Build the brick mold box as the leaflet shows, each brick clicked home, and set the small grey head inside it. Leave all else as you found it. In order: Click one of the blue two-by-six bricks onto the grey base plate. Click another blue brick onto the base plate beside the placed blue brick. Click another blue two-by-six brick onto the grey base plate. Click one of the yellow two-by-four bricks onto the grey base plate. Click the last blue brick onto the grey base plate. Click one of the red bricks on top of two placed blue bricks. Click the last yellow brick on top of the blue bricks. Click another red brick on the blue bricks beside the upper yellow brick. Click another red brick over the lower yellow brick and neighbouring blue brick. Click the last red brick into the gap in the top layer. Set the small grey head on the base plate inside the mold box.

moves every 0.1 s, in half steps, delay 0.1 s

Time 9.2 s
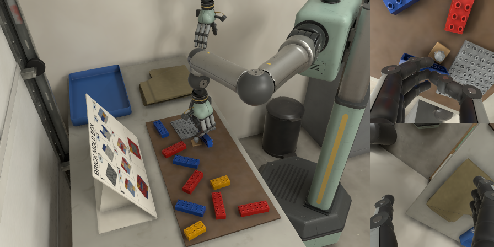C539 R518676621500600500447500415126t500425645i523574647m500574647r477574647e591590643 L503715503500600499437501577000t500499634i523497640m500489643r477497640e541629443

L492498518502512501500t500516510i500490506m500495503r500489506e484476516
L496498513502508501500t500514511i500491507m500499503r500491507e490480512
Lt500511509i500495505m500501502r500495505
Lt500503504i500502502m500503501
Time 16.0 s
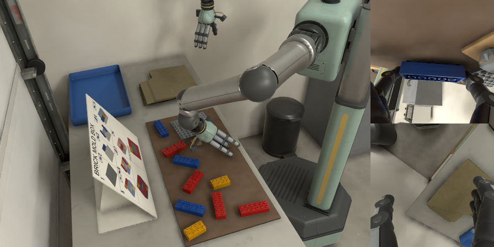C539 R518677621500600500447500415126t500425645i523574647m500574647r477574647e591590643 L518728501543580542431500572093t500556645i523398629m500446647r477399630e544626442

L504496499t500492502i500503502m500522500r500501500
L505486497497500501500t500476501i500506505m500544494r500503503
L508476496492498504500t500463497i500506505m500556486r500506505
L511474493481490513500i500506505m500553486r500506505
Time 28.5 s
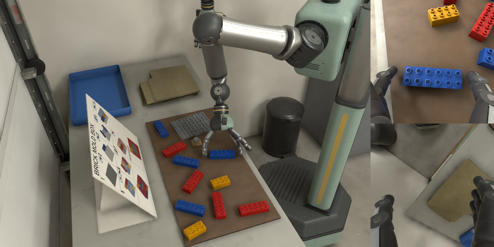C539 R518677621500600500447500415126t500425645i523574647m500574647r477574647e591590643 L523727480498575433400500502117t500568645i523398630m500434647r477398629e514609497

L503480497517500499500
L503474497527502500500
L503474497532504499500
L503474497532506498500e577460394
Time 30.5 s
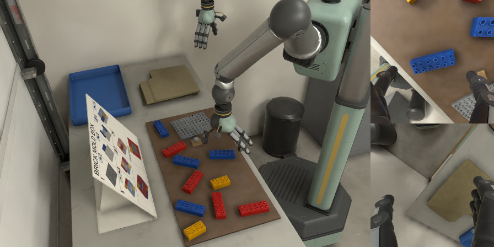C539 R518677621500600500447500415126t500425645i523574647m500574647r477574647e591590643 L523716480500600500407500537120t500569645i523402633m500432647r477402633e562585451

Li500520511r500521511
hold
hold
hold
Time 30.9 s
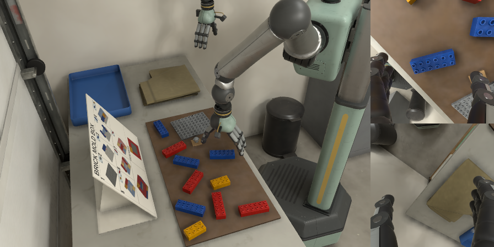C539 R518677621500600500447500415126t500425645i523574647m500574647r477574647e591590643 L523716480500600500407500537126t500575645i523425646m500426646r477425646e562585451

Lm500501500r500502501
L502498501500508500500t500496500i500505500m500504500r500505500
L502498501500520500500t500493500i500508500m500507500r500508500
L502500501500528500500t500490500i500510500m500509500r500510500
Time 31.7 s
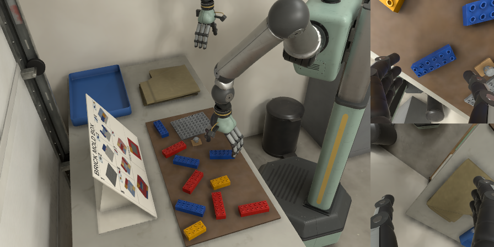C539 R518677621500600500447500415126t500425645i523574647m500574647r477574647e591590643 L523716480500600500424500564100t500561646i523443647m500443647r477444647e561585452

L502500501500534500500t500494499i500512500m500511500r500512500
L502500501500534500500t500493499i500511500m500511500r500512500
L502500501500534500500t500492500i500512500m500511500r500512500
L502500501500534500500t500491500i500512500m500512500r500511500
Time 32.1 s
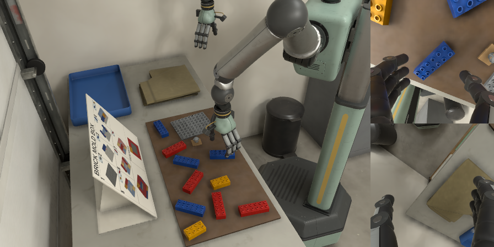C539 R518677621500600500447500415126t500425645i523574647m500574647r477574647e591590643 L523717480500600500442500582080t500554645i523456647m500456647r477458647e560585452

L502500501500534500500t500490500i500511500m500511500r500505500
L503500503500534500500t500490500i500505500m500505500r500505500
L503500503500534500500t500490500i500504500m500504500r500504500
L502500501500534500500t500490500
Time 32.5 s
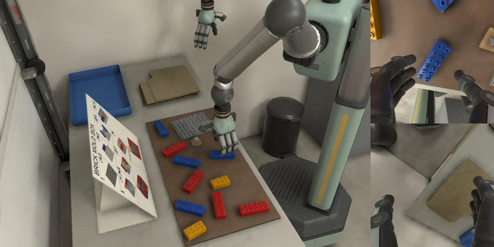C539 R518677621500600500447500415126t500425645i523574647m500574647r477574647e591590643 L523717480501600500468501595059t500543645i523466647m500466647r477465647e559585453

L503500499500534500500t500500499i500501500m500501500r500501500
L503500499502536501500t500492499i500505499m500506499r500506499
L504502501502534501500t500499500i500501500m500501500r500501500e493498508
L504512501500528500500t500495500
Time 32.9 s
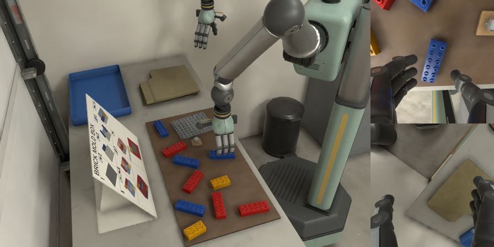C539 R518677621500600500447500415126t500425645i523574647m500574647r477574647e591590643 L523718480500600500493500600051t500538645i523469646m500469647r477468646e558584454

L502520501500522500500t500493500i500502500m500502500r500502500
L502514501500514500500t500497500i500499500m500499500r500499500
L502504501
Li500498500m500498500
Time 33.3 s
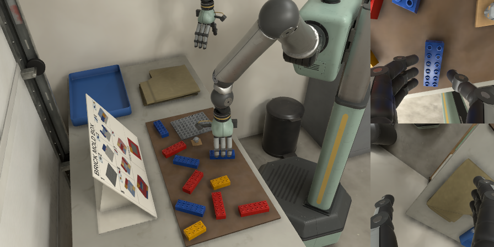C539 R518677621500600500447500415126t500425645i523574647m500574647r477574647e591590642 L523721480501600500502500600048t500534645i523468647m500468647r477468647e556586454

hold
L504500501t500498500i500502500m500502500r500502500
L504512499t500495500i500505500m500505500r500505500
L504524499
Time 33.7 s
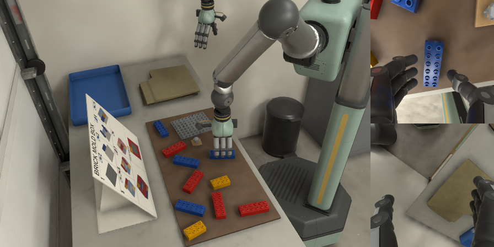C539 R518677621500600500447500415126t500425645i523574647m500574647r477574647e591590643 L523723480501600500502500600044t500532645i523470647m500470647r477470647e555587454

L503526499t500495500i500505500m500505500r500505500
L503522499t500495500i500505500m500505500r500505500
Lt500495500i500505500m500505500r500505500
L504502501t500495500i500505500m500505500r500505500
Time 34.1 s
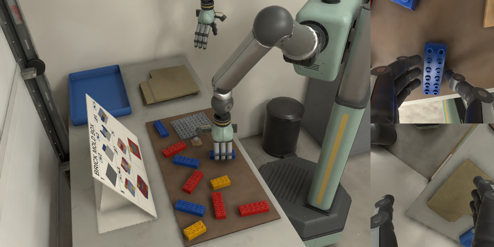C539 R518677621500600500447500415126t500425645i523574647m500574647r477574647e591590643 L523727480501600500502500600033t500527645i523476647m500476647r477476646e552591452

Lt500495500i500505500m500505500r500505500
Lt500495500i500505500m500505500r500505500
Lt500501500i500505500m500502500r500501500
Lt500488496i500506498m500506498r500506498
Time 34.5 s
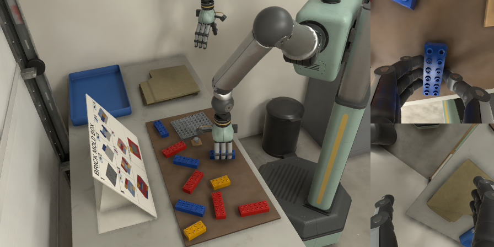C539 R518677621500600500447500415126t500425645i523574647m500574647r477574647e591590643 L523727480500600500502500600029t500525645i523479647m500479647r477479647e552591452

Lt500475490i500511496m500512496r500512496
L502496501t500465482i500516493m500517493r500517493
L502484501
L501470503t500467483i500518493m500519493r500518493
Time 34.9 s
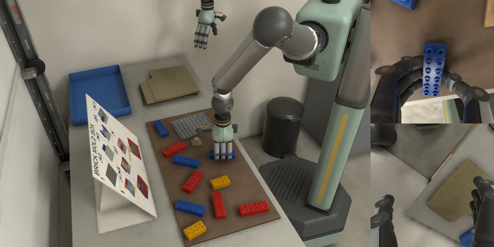C539 R518677621500600500447500415126t500425645i523574647m500574647r477574647e591590643 L523726480501600500502500600025t500522644i523479646m500479646r477479646e553590453

L494450511499496502500t500468484
L481438526499490502500i500519493r500519493
L461454551500482500500
L443480574500472500500e445520521
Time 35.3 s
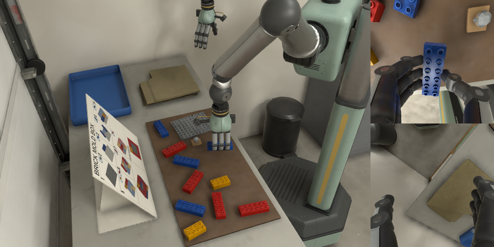C539 R518676621500600500447500415126t500425645i523574647m500574647r477574647e591590643 L517715488500600500492500600025t500522644i523479646m500479646r477479646e555585456

L434498584500468500500e425536527
L432502583500468500500e424536535
L437500581500470500500e430530543
L442498576502472501500e438522552
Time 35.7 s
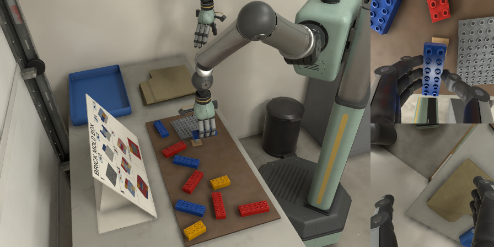C539 R518677621500600500447500415126t500425645i523574647m500574647r477574647e591590642 L502716506501600499469501595025t500522644i523479646m500479646r477479646e539591463

L455498561501478503500e452514546
L470500543499486502500
L487506521502492501500
L496510505
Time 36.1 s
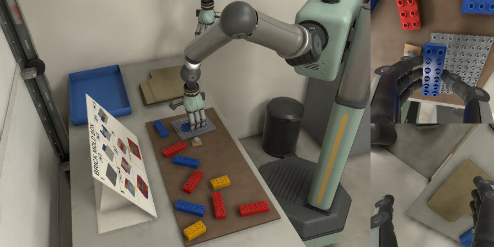C539 R518677621500600500447500415126t500425645i523574647m500574647r477574647e591590643 L496717514501600500459500591025t500522644i523479646m500479646r477479646e532594471

L501508498
hold
hold
hold
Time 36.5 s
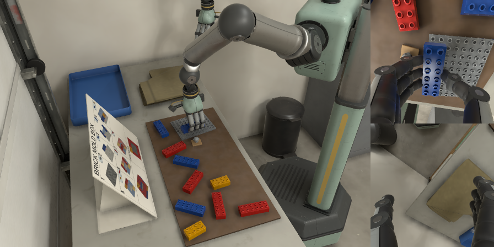C539 R518677621500600500447500415126t500425645i523574647m500574647r477574647e591590643 L496718514500600500459500591025t500522644i523479646m500479646r477479646e532594471

hold
L513502506498500499500
L521508513497498497500
L524508518497498497500
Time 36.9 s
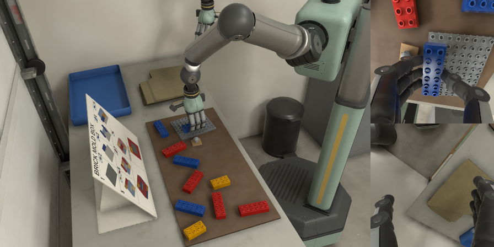C539 R518677621500600500447500415126t500425645i523574647m500574647r477574647e591590643 L498719516502600499459502591025t500522644i523479646m500479646r477479646e530595472

L522508515497498497500
L516512509
L508516502
L504516501
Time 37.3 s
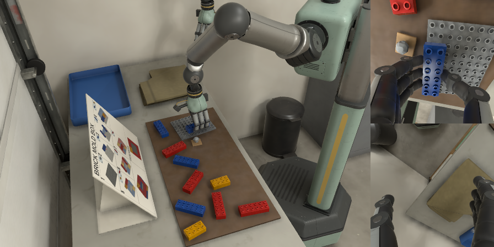C539 R518677621500600500447500415126t500425645i523574647m500574647r477574647e591590643 L501722517503600498458503591025t500522644i523479646m500479646r477479646e528596475

L502514501
L502510501
L503508499t500469485
L504510499
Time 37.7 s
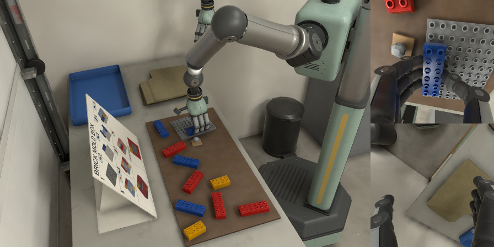C539 R518677621500600500447500415126t500425645i523574647m500574647r477574647e591590643 L501725517503600498458503591025t500522644i523479646m500479646r477479646e527597475

L505512497
L505506497
L504502499
hold
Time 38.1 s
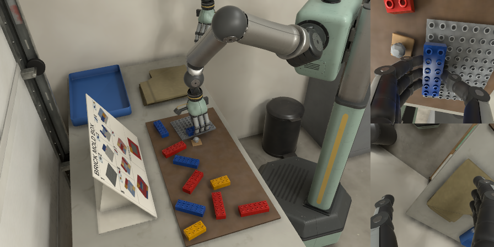C539 R518677621500600500447500415126t500425645i523574647m500574647r477574647e591590642 L501725517502600498458503591025t500522644i523480646m500479646r477479646e527598475

L504502499
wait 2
L503500499t500476490i500514495m500515495r500515495
Lt500492498i500505499m500505499r500505499
L504498499t500501500i500499500m500499500r500499500
hold
Li500499500m500499500r500499500
L502494501t500500499i500499500m500499500
